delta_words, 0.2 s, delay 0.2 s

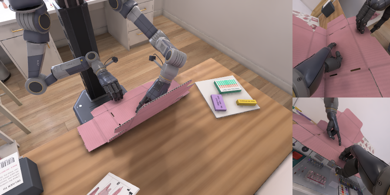R -124 651 540, 37 78 -50, 45 -62 -64, 33, tips 15 23 124, 21 70 125, 4 72 124, -12 72 122, -28 75 109. L 47 636 490, 3 100 4, 67 -5 74, 0, tips 30 -83 88, 27 -144 96, 6 -40 64, -10 -38 58, -22 -38 55. Base. Camera 639, 2 77 63, 100 -2 0

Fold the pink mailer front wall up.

R right 13 up 1 near 17 tipaway 0 open 3t500499501i500502500m500501500r500500500l500500500 L down 26 tipaway 0t500500500i501502504l501500500 B500500500
